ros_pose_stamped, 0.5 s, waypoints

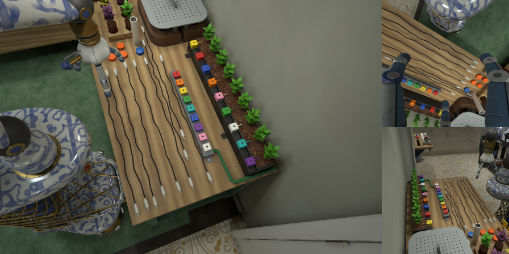R 350 142 267, 0 0 -100, 0 100 0, 142, tips 0 -82 147, 71 41 147, -71 41 147. Base. Camera 395 -392 929, 22 36 -90, 93 -34 9
pose: {position: {x: 0.3501, y: 0.1424, z: 0.2672}, orientation: {x: 0.000, y: -1.000, z: 0.001, w: 0.000}}
gripper: {position: 0.1421}
thumb: {thumb_x: 0.0000, thumb_y: -0.0818, thumb_z: 0.1467}
index: {index_x: 0.0707, index_y: 0.0408, index_z: 0.1467}
middle: {middle_x: -0.0707, middle_y: 0.0408, middle_z: 0.1467}
base: {forward: 0.0000, left: 0.0000, turn_left: 0.000}

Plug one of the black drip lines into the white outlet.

pose: {position: {x: 0.3495, y: 0.1417, z: 0.2673}, orientation: {x: 0.000, y: -1.000, z: 0.000, w: 0.000}}
base: {forward: 0.0120, left: 0.0081, turn_left: 0.011}
